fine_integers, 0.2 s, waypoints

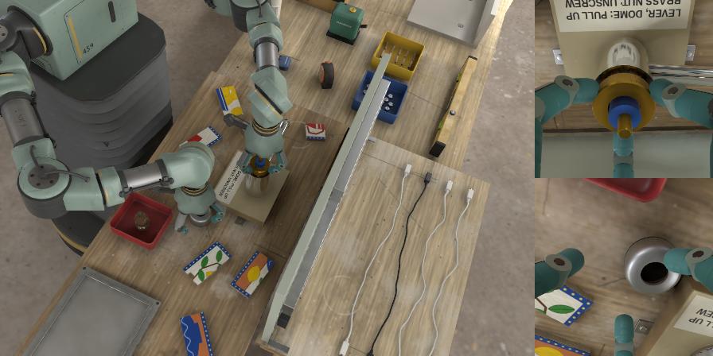R 536 -175 57, 0 0 -100, 0 100 0, 71, tips 0 -43 147, 38 22 146, -38 22 146. L 599 -3 143, 0 0 -100, -63 78 0, 44, tips 0 30 146, 26 -15 146, -25 -15 146. Base. Camera 922 -616 1201, -23 47 -85, 82 56 9
53584,-17499,5698,-1,-31383,-15,7115,0,-4338,14678,3791,2188,14640,-3763,2199,14636,59865,-267,14349,10422,-29594,-17,4408,0,3048,14594,2625,-1503,14616,-2520,-1514,14581,0,0,0

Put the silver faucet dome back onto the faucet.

53568,-17490,5709,-1,-31384,-16,7189,0,-4355,14679,3831,2246,14643,-3830,2243,14619,59838,-303,14374,10385,-29606,-8,2815,0,461,13518,-463,320,12833,512,248,12807,-3,4,0
